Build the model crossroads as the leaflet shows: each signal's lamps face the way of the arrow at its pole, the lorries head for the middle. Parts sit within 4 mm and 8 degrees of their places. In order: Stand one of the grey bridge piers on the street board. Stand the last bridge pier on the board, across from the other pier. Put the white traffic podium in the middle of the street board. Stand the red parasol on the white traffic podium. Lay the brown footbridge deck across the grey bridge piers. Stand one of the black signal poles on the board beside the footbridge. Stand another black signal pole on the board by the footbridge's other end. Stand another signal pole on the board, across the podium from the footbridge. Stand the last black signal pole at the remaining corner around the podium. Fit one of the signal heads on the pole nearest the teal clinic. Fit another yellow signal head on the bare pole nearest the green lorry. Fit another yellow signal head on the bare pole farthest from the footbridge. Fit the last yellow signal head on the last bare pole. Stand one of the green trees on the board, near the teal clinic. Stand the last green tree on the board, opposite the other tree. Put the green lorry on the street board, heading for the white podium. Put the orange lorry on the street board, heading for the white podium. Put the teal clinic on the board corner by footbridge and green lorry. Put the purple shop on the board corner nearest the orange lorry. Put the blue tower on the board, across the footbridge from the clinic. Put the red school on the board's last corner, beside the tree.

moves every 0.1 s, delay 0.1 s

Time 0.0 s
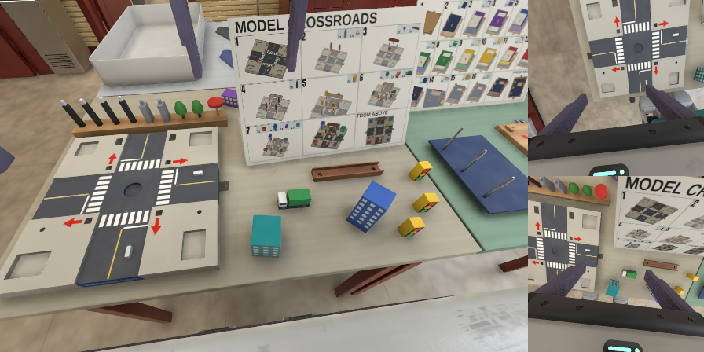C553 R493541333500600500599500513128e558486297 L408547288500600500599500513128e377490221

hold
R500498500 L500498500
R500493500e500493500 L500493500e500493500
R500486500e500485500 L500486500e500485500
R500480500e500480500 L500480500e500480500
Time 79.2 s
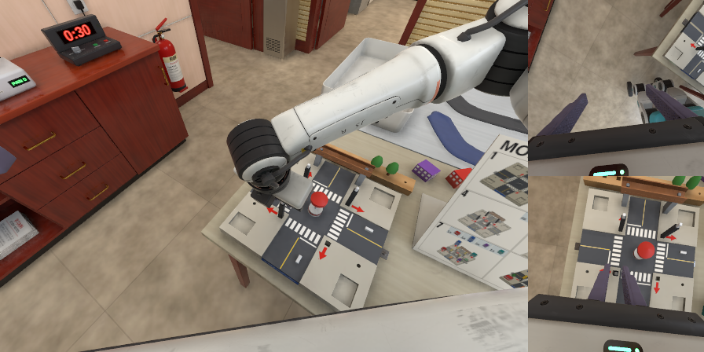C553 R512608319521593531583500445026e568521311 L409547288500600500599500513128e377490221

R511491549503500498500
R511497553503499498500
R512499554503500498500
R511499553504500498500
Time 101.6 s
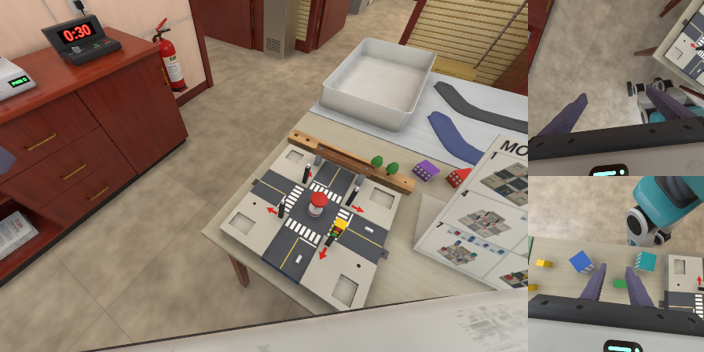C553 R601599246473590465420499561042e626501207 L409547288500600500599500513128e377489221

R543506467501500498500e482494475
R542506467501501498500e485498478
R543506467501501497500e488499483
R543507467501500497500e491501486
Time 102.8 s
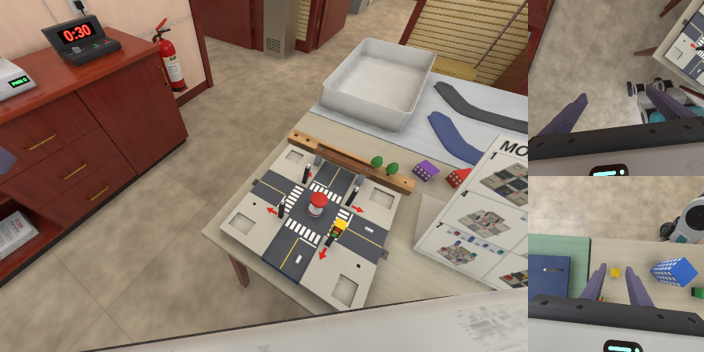C553 R643619212476592470422500563042e620505194 L409547288500600500599500513128e376490221

hold
hold
R500500501
hold
hold
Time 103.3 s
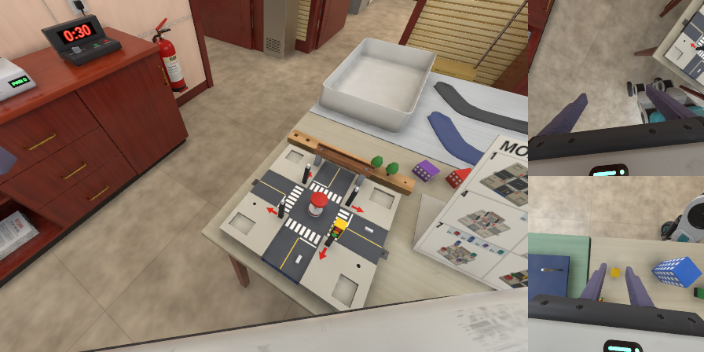C553 R643620212476593470422500563042e621505194 L409547288500600500599500513128e376490221

R500505500
R500512500
R500518500
R500521501
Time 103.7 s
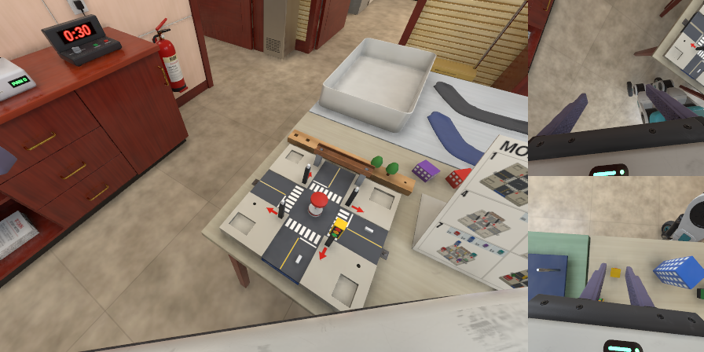C553 R643623212476593470422500563042e622506195 L409547288500600500599500513128e377490221

R500518500
R500512500501500500460
R500506500501500500460
R500503500500500499460
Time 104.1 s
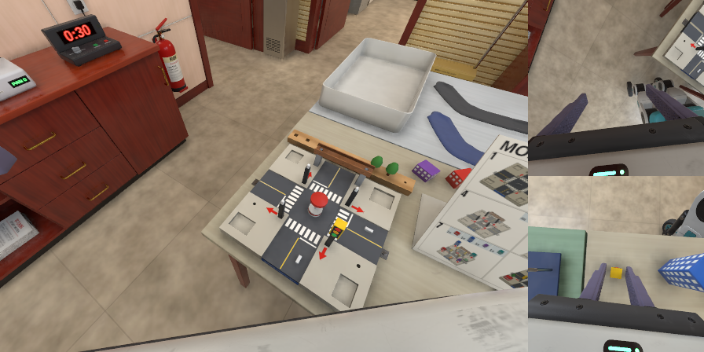C553 R643630212476593471422499563042e625511197 L409547288500600500599500513128e376490221

R500501500500500499464
R500501500500500500500
hold
hold
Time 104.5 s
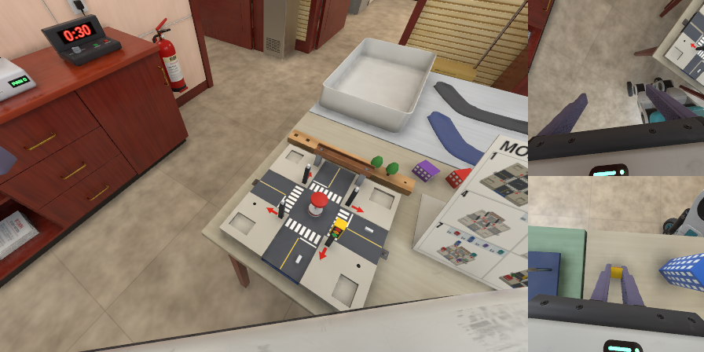C553 R643631212476593471422500563021e625511197 L409547288500600500599500513128e377490221

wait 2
R500494500e496498495
R500486501
R498476504500498500500
R495470510500496500500
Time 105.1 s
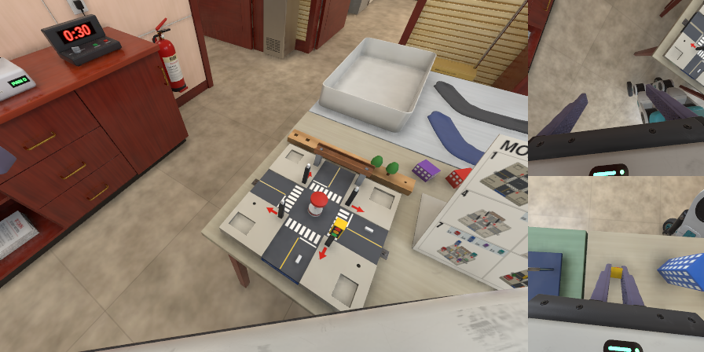C553 R643628213477593471422500563021e623509196 L409547288500600500599500513128e376489221

R491470523500492501500
R487474535499488501500e501491508
R484482542499486501500
R482490546500484501500
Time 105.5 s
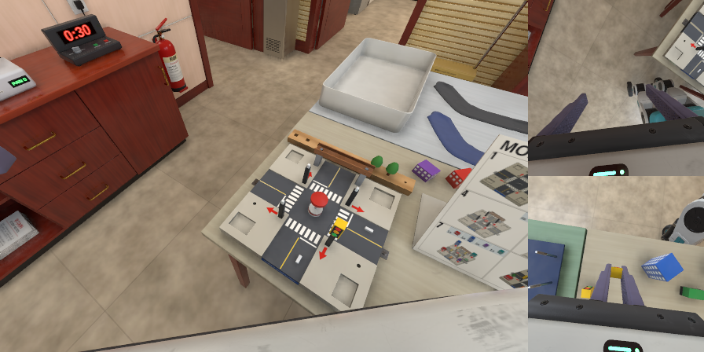C553 R639615222481593468415500553021e621502197 L409547288500600500599500513128e377489221

R481494547500484500500
R480494547500484500500
R478494546501483501500e516514525
R476495544501483501500e516518526
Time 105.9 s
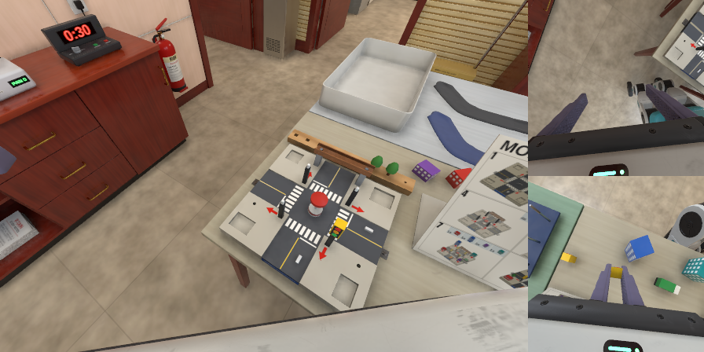C553 R631611243489593464405501530021e627503208 L409547288500600500599500513128e377489221

R474495543500483500500e516519531
R473494542500483500500
R470494540500483501500
R468494539500483501500
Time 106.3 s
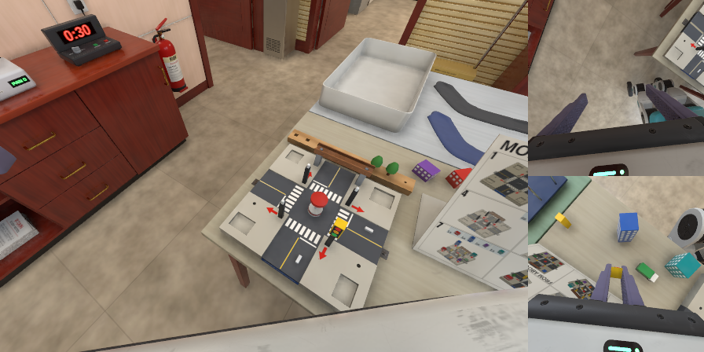C553 R620608262499593462400500504021e634512222 L409547288500600500599500513128e377489221

R466494538500483500500
R465494536500483500500
R464495535500483500500
R464495535500484500500
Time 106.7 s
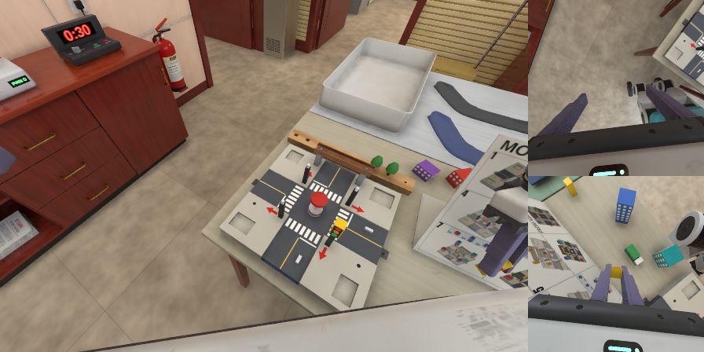C553 R605605279509593463403500477021e638527242 L409547288500600500599500513128e377489221

R464494535500484500500
R463494535500483500500e479532553
R463495535500483501500e474515553
R463494535501483500500e472499551
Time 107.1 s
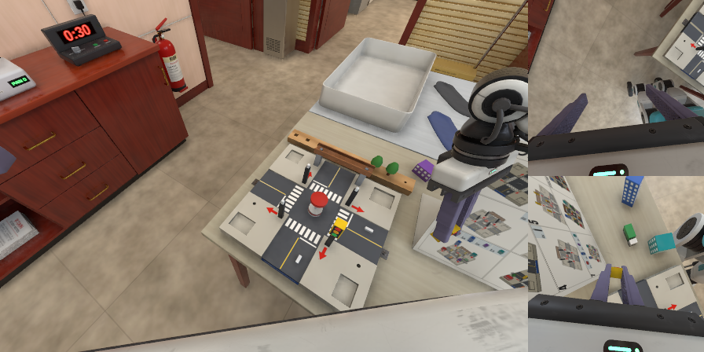C553 R588603295518592466412500453021e631544266 L409547288500600500599500513128e377489221

R463494535501483500500e469492548
R463494534501483501500e467490543
R464495534500483501500e466490538
R465496533500484501500e465485534
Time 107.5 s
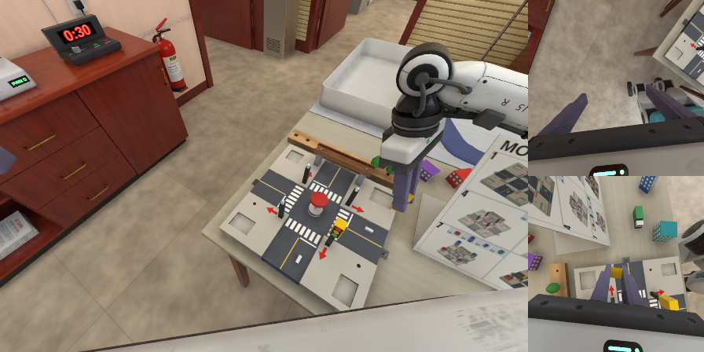C553 R572600310526592472427500432021e617542288 L409547288500600500599500513128e377489221

R470500528501487500500e469480527
R478503521501490500500e477481518
R488506512501494501500e487489509
R495508505501497501500e496494503
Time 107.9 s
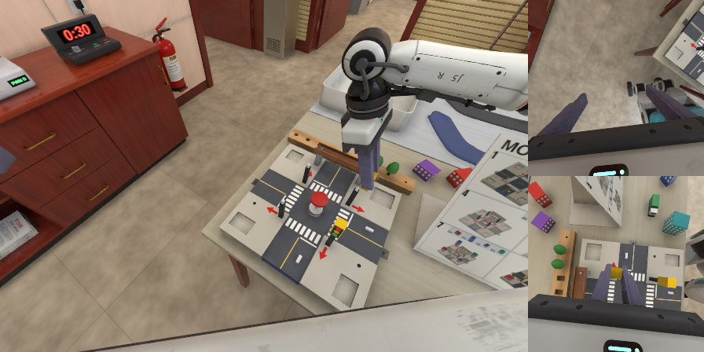C553 R559599322532592478442500418021e603535300 L409547288500600500599500513128e377489221

R499506501
hold
hold
hold
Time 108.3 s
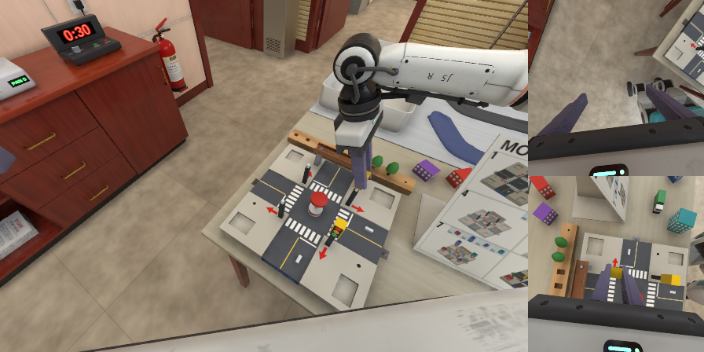C553 R557602324532593479445500417021e601533301 L409547288500600500599500513128e377489221

hold
R501502500
R502503500e503497499
R501504500e501495500
R500505500e500494500 Le500499500
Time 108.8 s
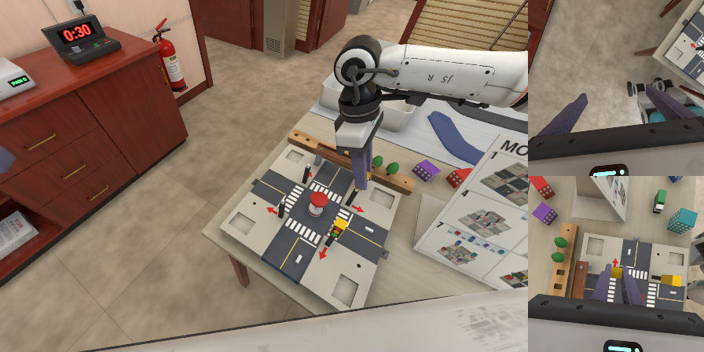C553 R558602324532593479445500417021e602533301 L409547288500600500599500513128e377489221

R500506500
R500505500500501501500
R500505500
R500505500500500500500
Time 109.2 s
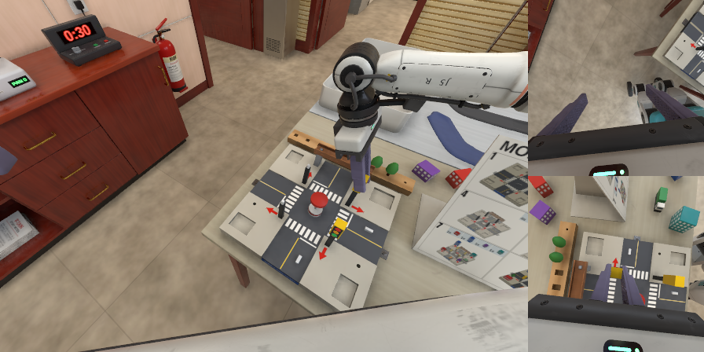C553 R558605324531593479444500417021e602532301 L409547288500600500599500513128e377489221

R500505500
R499504500
R500503500
hold
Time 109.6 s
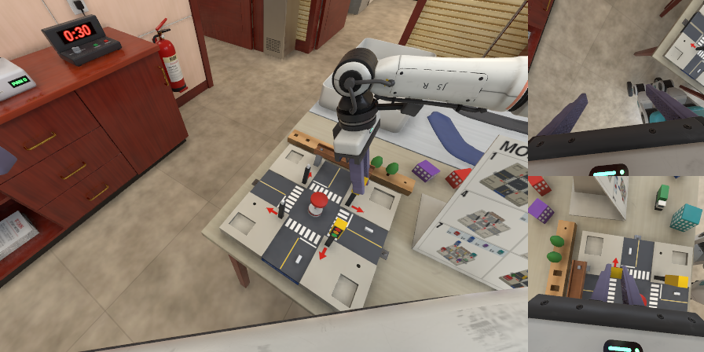C553 R558607324531593479444500417021e601533301 L409547288500600500599500513128e377489221

hold
R500500500
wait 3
R500500500500500500515
hold
hold
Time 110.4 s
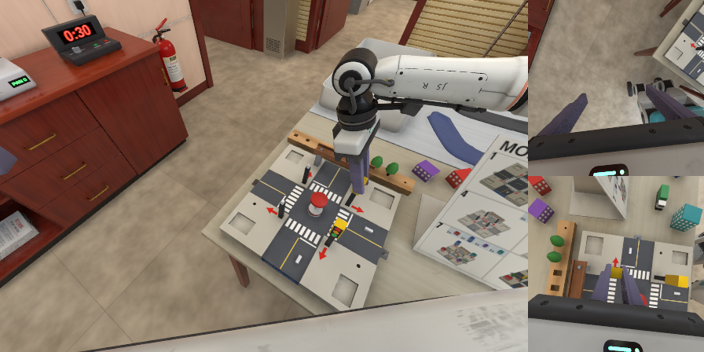C553 R558607324531593479444500417021e601533301 L409547288500600500599500513128e377489221

hold
hold
R500496500
R500489499e501491499
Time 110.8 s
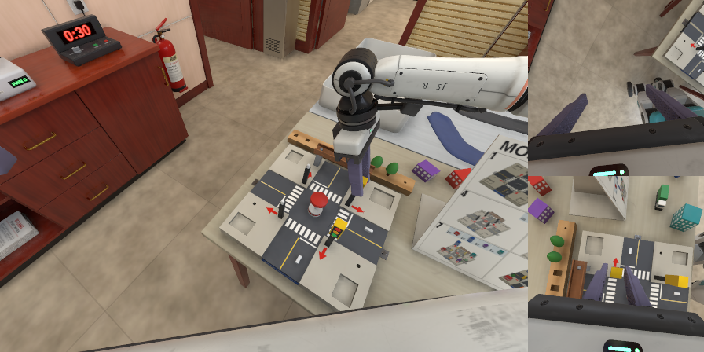C553 R558607324531593479444500417036e601533301 L409547288500600500599500513128e377489221

R502480498e502481498
R504473496e507476494
R515480485501500501500e519480485
R529493473502500503500e536489471
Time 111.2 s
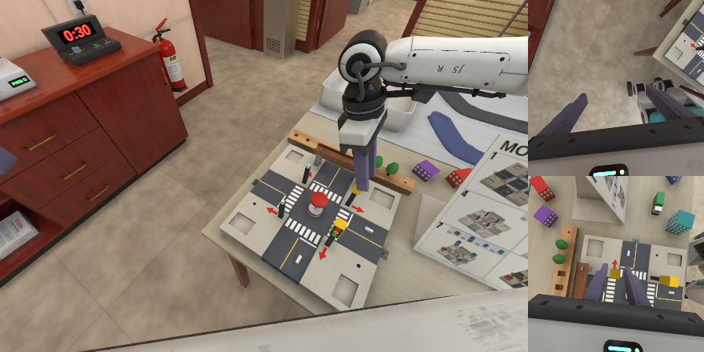C553 R559599323531593479444500417036e603526300 L409547288500600500599500513128e377489221

R536503466502500504500
R537507465501500503500
R536507466501499503500
R536508466502499503504
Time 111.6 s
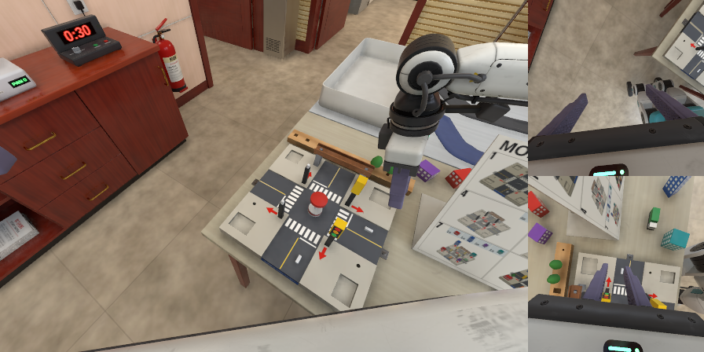C553 R573598309526595483445500417036e620525284 L409547288500600500599500513128e376489221

R537508466502500502500
R538508466501500502500
R538508468501500503500
R539508470501500503500
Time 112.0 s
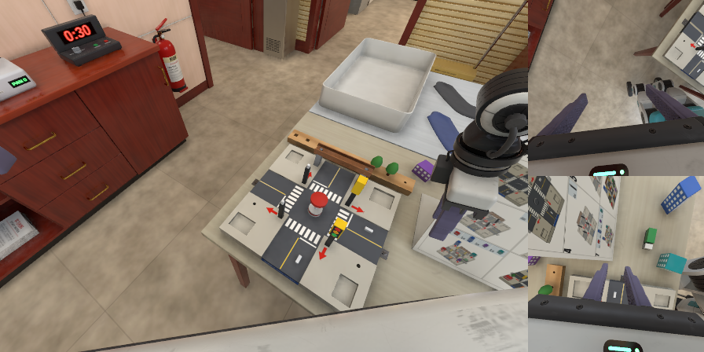C553 R590602294522597486445500416036e635531258 L409547288500600500599500513128e377489221

R540508471501500502500
R541508471502500502500e497516429
R539507469502500503500e489515430
R537507467501499503500e483513433
